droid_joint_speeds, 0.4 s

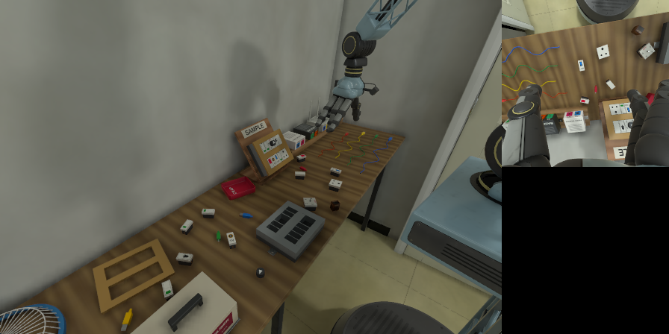R joints 25 21 8 118 -4 41 -104, 586 -170 1069, 0 0 -100, 0 100 0, 152, tips 0 -93 176, 30 124 158, 0 90 178, -30 124 158. Torso joints 573. Camera 87 687 1431, 67 -52 -53, -62 -79 -2

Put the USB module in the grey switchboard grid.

[-0.07, 0.00, -0.09, 0.00, 0.05, 0.00, 0.35, 0.08, 0.000, 0.026, 0.000, 0.000, 0.002, -0.002, 0.000, -0.025, 0.000, 0.000, 0.002, -0.002, 0.000]
